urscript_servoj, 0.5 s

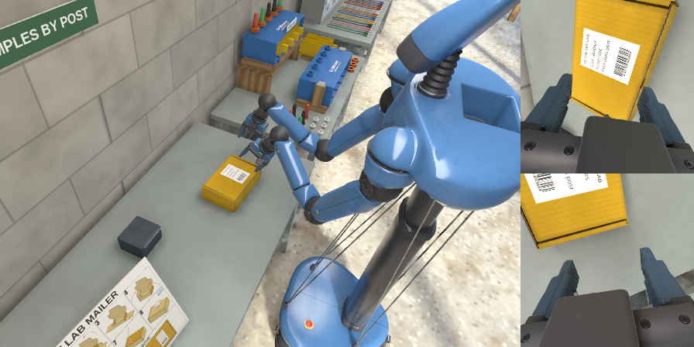R joints 3 26 97 6 -107 -83, 617 -219 185, 27 8 -96, 96 -13 26, 75. L joints -39 23 98 -16 -95 -62, 554 -87 186, 50 -5 -87, -86 9 -50, 80. Torso joints 704. Base. Camera 204 962 1207, 20 -69 -70, -93 -36 9
servoj([0.0466, 0.4476, 1.7017, 0.1013, -1.8736, -1.4528]) # right
rq_move(50) # right
servoj([-0.6746, 0.3973, 1.7150, -0.2727, -1.6569, -1.0859]) # left
rq_move(38) # left
set_torso([0.704])
set_base([0.000, 0.000, 0.0000])

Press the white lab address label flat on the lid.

halt
